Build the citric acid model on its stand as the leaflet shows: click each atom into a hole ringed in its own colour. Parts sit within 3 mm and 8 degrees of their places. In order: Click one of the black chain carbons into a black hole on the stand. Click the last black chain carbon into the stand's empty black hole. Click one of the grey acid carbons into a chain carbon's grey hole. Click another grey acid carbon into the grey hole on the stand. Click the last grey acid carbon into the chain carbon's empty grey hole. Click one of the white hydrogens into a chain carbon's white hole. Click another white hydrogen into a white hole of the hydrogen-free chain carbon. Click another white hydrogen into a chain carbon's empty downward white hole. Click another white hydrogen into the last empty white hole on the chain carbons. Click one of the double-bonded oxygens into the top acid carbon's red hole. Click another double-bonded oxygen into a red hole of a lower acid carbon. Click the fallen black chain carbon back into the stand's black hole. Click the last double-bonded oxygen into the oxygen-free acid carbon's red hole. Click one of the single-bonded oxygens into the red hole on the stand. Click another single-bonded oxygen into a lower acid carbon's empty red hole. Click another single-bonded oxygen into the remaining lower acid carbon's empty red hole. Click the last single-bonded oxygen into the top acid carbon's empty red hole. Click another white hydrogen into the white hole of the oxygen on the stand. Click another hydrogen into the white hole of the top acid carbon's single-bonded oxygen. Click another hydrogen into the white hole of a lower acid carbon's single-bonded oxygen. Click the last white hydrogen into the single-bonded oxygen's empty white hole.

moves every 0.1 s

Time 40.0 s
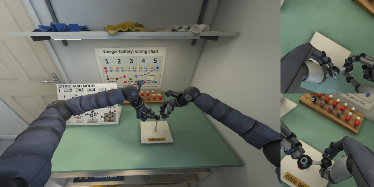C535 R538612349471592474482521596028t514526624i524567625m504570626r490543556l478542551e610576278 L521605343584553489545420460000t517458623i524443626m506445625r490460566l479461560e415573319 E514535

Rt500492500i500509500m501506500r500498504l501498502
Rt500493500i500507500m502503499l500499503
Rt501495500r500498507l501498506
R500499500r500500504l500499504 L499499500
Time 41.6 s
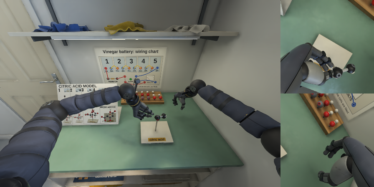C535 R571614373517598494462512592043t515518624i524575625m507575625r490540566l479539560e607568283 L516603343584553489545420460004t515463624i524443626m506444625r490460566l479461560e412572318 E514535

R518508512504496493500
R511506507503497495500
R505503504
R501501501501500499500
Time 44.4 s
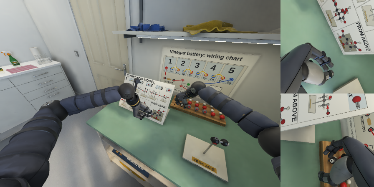C535 R577617377525597499459511591043t515518624i524575625m507575625r490540566l479539560e606569283 L516603344584553489545420460004t515463624i524443626m506444625r490460566l479461560e412572318 E514535

R504501505504493495500
R507502508506488492500
R508502510508485489500
R507503512509482486500
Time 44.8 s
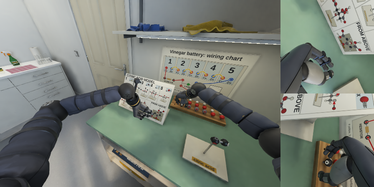C535 R579617381533594510449509585043t515518624i524575625m507575625r490540566l479539560e606570282 L516603344584553489545420460004t515463624i524443626m506444625r490460566l479461560e412572318 E514535

R506503513510480484500
R506504514510480483500
R506505514510480483500
R505506513509481483500
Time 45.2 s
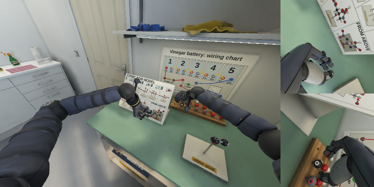C535 R583618388549579538426514566043t515518624i524575625m507575625r490540566l479539560e606571282 L516603344584553489545420460004t515463624i524443626m506444625r490460566l479461560e412572318 E514535

R505507510508484485500
R504507508507487488500
R504508506506489490500
R503507504504492492500
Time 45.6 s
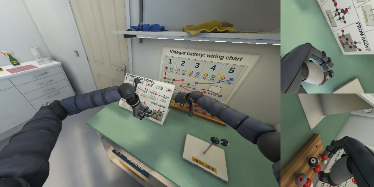C535 R585621393553563556418523552043t515518624i524575625m507575625r490540566l479539560e607573281 L516603344584553489545420460004t515463624i524443626m506444625r490460566l479461560e412572318 E514535

R502504502502495495500
R500502501501498498500
hold
hold
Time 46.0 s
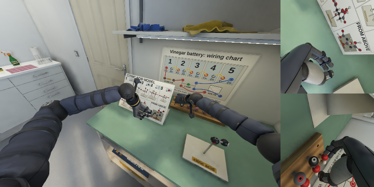C535 R586622394554560560417526549043t515518624i524575625m507575625r490540566l479539560e607574281 L516603344584553489545420460004t515463624i524443626m506444625r490460566l479461560e412572318 E514535

R500499500500500500500
R501501501
R503508503
R506515506e494503503
R507517507500500499500
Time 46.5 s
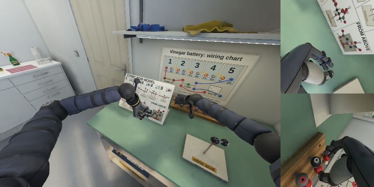C535 R587626395554560560417526549043t515518624i524575625m507575625r490540566l479539560e605575282 L516603344584553489545420460004t515463624i524443626m506444625r490460566l479461560e412572318 E514535

R506515507
R504514505
R504511504
R503506503
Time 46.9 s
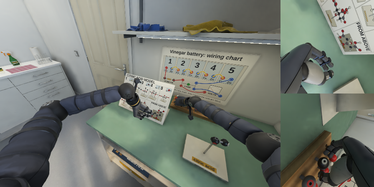C535 R589631398554559560417527548043t515518624i524575625m507575625r490540566l479539560e602577284 L516603344584553489545420460004t515463624i524443626m506444625r490460566l479461560e412572318 E514535

hold
hold
Rt500504500i500496500m500496500
Ri500495500m500495500
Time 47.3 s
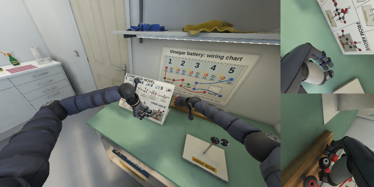C535 R589632398554559560417527548042t515518624i524575625m507575625r490540566l479539560e601578284 L516603344584553489545420460004t515463624i524443626m506444625r490460566l479461560e412572318 E514535

Ri500495500
Rt500503500i500495500m500495500
Rt500503500i500495500m500495500
Ri500495500m500495500
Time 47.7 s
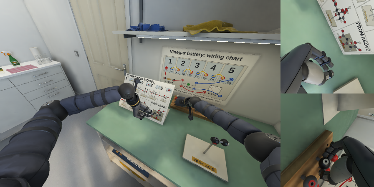C535 R589632398554559560417527548031t515523624i524568625m507568625r490540566l479539560e601578284 L516603344584553489545420460004t515463624i524443626m506444625r490460566l479461560e412572318 E514535

Rt500500501i500495500m499500500
Rt500498500i500495500m500501500
Rt500502500i500499500m500498500
Rt500507499i499498499m500495499r500501498l500500498
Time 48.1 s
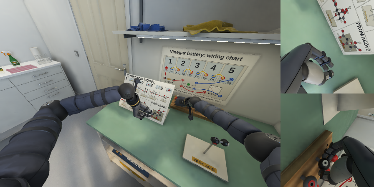C535 R589632398554559560417527548029t515522624i524565626m506567625r490540566l479539560e601578284 L516603344584553489545420460004t515463624i524443626m506444625r490460566l479461560e412572318 E514535

Rt500505499i499499499m500497499r500500497
Rt500505499i499497499m500497499r500500497l500500497
Rt500505499i500496499m500496499r500500497
Rt500506499r500500497l500500498
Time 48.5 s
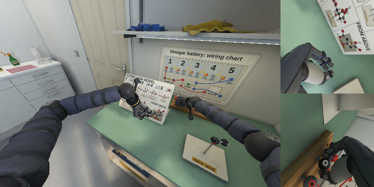C535 R589632398554559560417527548027t515523624i524565625m507566625r490540562l479540556e601578284 L516603344584553489545420460004t515463624i524443626m506444625r490460566l479461560e412572318 E514535

Rl500500498
R500499499r500501498l500501498
R500492500r500501498l500501498
R500485500
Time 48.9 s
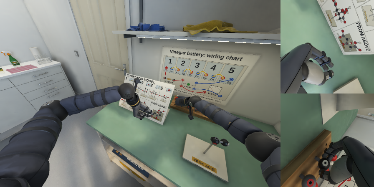C535 R589630398554559560417527549027t515523624i524564625m507566625r490541560l478541554e601577284 L516603344584553489545420460004t515463624i524443626m506444625r490460566l479461560e412572318 E514535

R500481500r499501498
R500482500
R500488500
hold
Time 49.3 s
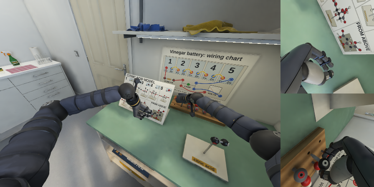C535 R590624398554559560417527549027t515523624i524564625m507566625r490542558l478541553e603574284 L516603344584553489545420460004t515463624i524443626m506444625r490460566l479461560e412572318 E514535

hold
hold
R499496498503496496500 L501497501502502496500t500508500i500492500m500491500
R498492495505491491500 L501495502504505491500t500517500i500484500m500483500
R497488491506487487500 L501492503507508486500t500518500i500482500m500482500
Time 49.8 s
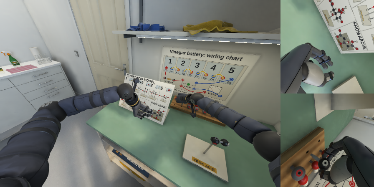C535 R589622397554553565416530544027t515523624i524564625m507566625r490542558l478541553e605574282 L517601344587548487538419456019t515470624i524436626m506436625r490460566l479461560e409573316 E514535

R496486489508485483500 L501490504509509483500i500488500
R495485486509483480500 L502488504512509481500
R493486484510482479500 L504487504515509479500
R493486483510483478500 L504487503517507478500
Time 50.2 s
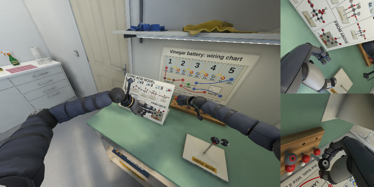C535 R587615392547529584418550529027t515523624i524564625m507566625r490542558l478541553e614572275 L519596346595525481508422438042t515482624i524424626m506424625r490460566l479461560e402578310 E514535

R492486482511484476500 L504486503519504478500
R490485482511485475500 L503485504520500478500
R488486482511486475500 L503484504520497480500
R488486483511488475500 L506481500519493483500e504535484
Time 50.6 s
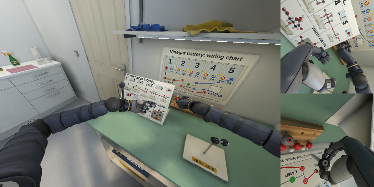C535 R582608385531499595435573522027t515523624i524564625m507566625r490542558l478541553e620572269 L520588348599500483486444418043t515482624i524424626m506424625r490460566l479461560e397586303 E514535

R488486483511489475500 L509478496518490486500e517551482
R487485483512491474500 L508475497511483495500e528551487
R485485482512492474500 L505472500502477504500
R484485482513493473500 L504470500494478511500
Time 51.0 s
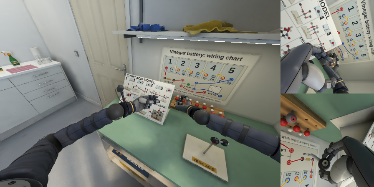C535 R575600377512474596464589528027t515523624i524564625m507566625r490542558l478541553e623573264 L523578347600495505502460408043t515482624i524424626m506424625r490460566l479461560e407604299 E514535

R484485483513494473500 L505474498488482516500
R483485483514496473500 L507480497485488517500
R482484483514497473500 L508487498484493516500
R481484482514497473500e499498502 L508491499485495513500
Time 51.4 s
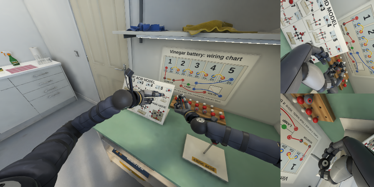C535 R567593369490455589498589545027t515523624i524564625m507566625r490542558l478541553e624574263 L525570347595520522530447421043t515482624i524424626m506424625r490460566l479461560e424596314 E514535

R480483482515498473500 L507494499487497510500
R480483483515499473500 L509499500492499507500
R479483483515500473500 L511502502497499504500
R478483483515500474500 L508502502
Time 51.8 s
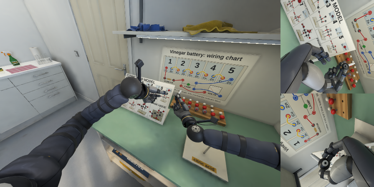C535 R558586362470446578527574562027t515523624i524564625m507566625r490542558l478541553e623573265 L529569347592533522538441429043t515482624i524424626m506424625r490460566l479461560e434590320 E514535

R477483483515501474500
R478483484515503475500
R479484484515503477500 L499500499
R482487486513503481500
